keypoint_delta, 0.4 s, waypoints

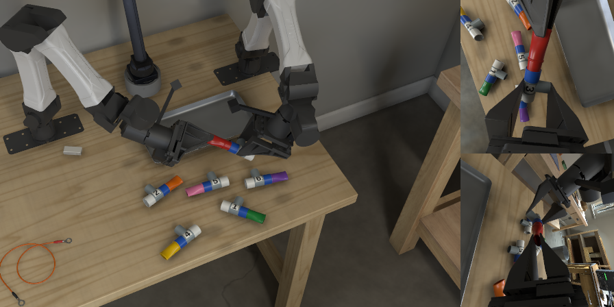R -4 1206 1001, 91 39 -9, 32 -85 -41, 11. L 76 1237 1003, -46 88 -8, 4 11 99, 45. Camera 2139, 3 78 62, 100 -4 0

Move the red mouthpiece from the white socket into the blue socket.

R502499501501499498499507502 L495497502512504494514506503
